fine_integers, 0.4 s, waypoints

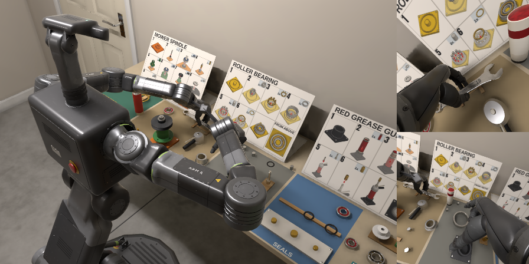R 378 -250 192, 3 38 -93, 100 -8 0, 72, tips 15 -12 123, 15 106 124, 7 43 74, -10 40 66, -21 39 60. L 548 5 50, -1 1 -100, -100 7 1, 14, tips 15 -31 124, 24 -60 125, 6 -60 125, -10 -43 56, -22 -42 51. Base. Camera -384 -811 1054, 56 51 -65, 67 -74 0
37766,-24981,19214,-20975,-19319,-4135,7154,1450,-1210,12301,1501,10573,12365,654,4314,7420,-968,4043,6593,-2118,3886,5968,54800,549,4981,21465,-22925,-126,1449,1486,-3085,12445,2354,-6039,12494,571,-6030,12512,-994,-4298,5554,-2180,-4179,5090,0,0,0

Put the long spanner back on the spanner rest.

37742,-24959,19217,-20943,-19211,-4267,7247,1454,-1213,12320,1508,10621,12401,655,4315,7430,-970,4051,6530,-2099,3877,5969,55033,307,3091,22297,-22226,-152,62,1703,-5428,11614,2175,-5059,12140,535,-5013,12058,-1005,-4320,5516,-2106,-4076,5203,77,6,5
